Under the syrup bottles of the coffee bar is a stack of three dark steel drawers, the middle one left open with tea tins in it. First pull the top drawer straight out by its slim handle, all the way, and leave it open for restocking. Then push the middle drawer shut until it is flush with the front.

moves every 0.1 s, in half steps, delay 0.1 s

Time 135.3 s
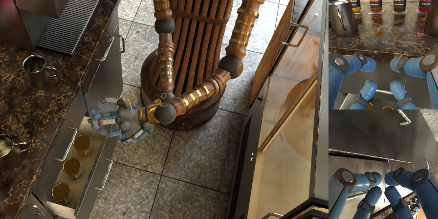C561 R470901431428539442529441424014t500483679i517500678m500517679r483500678e517858575 L446819414403524502485436575038t500529679i529500678m500471678r471500679e587820485

R500538502e504538494 L500538502e494536498
R500538502e504538494 L500538504e494534498
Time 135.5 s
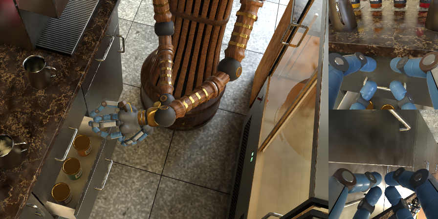C561 R470906431428539442529441424014t500483679i517500678m500517679r483500678e517862575 L446824414403524502485436575038t500529679i529500678m500471678r471500679e587825485

R500536502e504538494 L500536504e496534498
R500536502e502538494 L502536502e496534498
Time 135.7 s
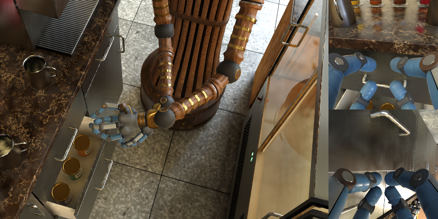C561 R470909431428539442529441424014t500483679i517500678m500517679r483500678e517864575 L446827414403524502485436575038t500529679i529500678m500471678r471500679e587827485

R502536502e502538494 L502536502e496534498
R500540502e504538494 L500538502e494534498
